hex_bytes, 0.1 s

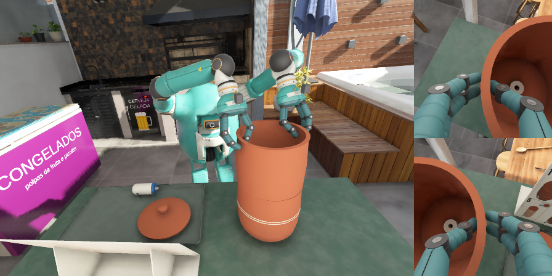R 73 283 520, 14 86 -49, -96 0 -28, 7, tips 0 -13 146, 12 11 146, -12 11 147. L 265 287 578, 15 86 -50, -96 1 -27, 7, tips 0 14 145, 12 -10 147, -12 -11 146. Base. Camera 639, -4 44 90, 100 8 0

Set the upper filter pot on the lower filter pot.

830806780800800800D0D8007827F380086E7FF80086F7FF8257FD77C800800800CD280087F8008007797FF8007857FF800800800
